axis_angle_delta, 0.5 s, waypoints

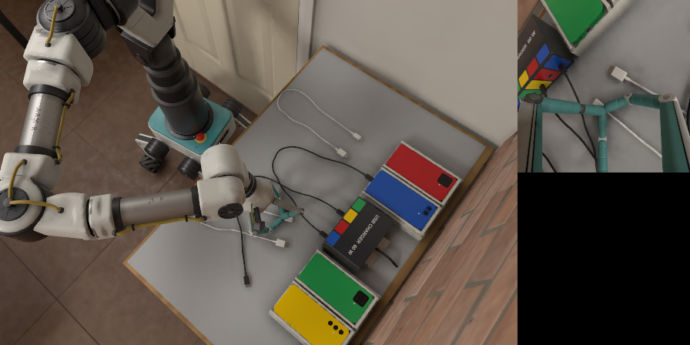R 600 -261 -15, 45 11 -89, -86 -21 -46, 0, tips 0 -3 164, 8 2 166, -8 2 167. Camera 718 -478 955, -24 28 -93, 85 52 -6

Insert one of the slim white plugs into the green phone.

position: 0.5 -0.6 2.9; rotation: 0.07 -0.50 -0.86 0.7; gripper: 0.0; thumb: 0.0 0.4 -0.3; index: -1.1 -0.4 -0.6; middle: 1.1 -0.4 -0.6
